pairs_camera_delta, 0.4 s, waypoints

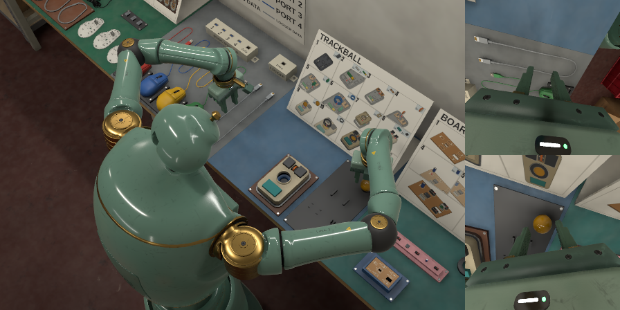R 405 77 1679, 10 52 85, 95 20 -23, 51. L -10 -162 1802, 10 53 84, -72 62 -31, 36. Base. Camera 1551, -9 -53 -84

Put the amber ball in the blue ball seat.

R: position x=+1 y=+6 z=+11 rotation rx=+0.1 ry=+0.0 rz=-0.1 | L: position x=+0 y=+0 z=+0
